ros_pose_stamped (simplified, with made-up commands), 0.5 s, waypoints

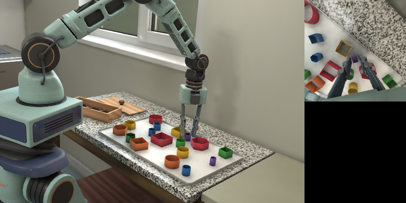R 473 -326 44, 0 1 -100, 56 -83 -1, 31. Base. Camera -702 -750 557, 85 43 -31, 47 -88 6
pose: {position: {x: 0.4733, y: -0.3258, z: 0.0442}, orientation: {x: -0.956, y: -0.294, z: -0.001, w: 0.007}}
gripper: {position: 0.0308}
base: {forward: 0.0000, left: 0.0000, turn_left: 0.000}

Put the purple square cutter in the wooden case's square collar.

pose: {position: {x: 0.4731, y: -0.3258, z: 0.0423}, orientation: {x: -0.956, y: -0.294, z: -0.002, w: 0.006}}
gripper: {position: 0.0158}
base: {forward: -0.0001, left: 0.0000, turn_left: 0.000}
